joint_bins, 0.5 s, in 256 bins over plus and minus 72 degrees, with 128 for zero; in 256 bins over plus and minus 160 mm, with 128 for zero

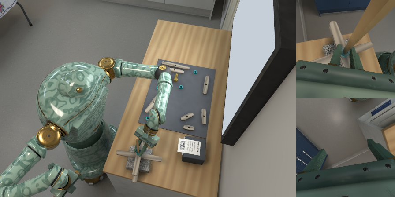R joints 83 96 -39 140 160 -131 101, 338 -367 121, 0 0 -100, 9 100 0, 110. L joints 113 23 -85 97 -82 68 -50, 515 -69 129, -12 -68 -72, -98 18 0, 22. Torso joints 146. Base. Camera 770 -401 1239, -28 47 -84, 87 49 -1

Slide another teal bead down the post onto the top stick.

128 128 128 128 128 128 128 255 126 128 128 128 127 126 128 0 128 128 128 128
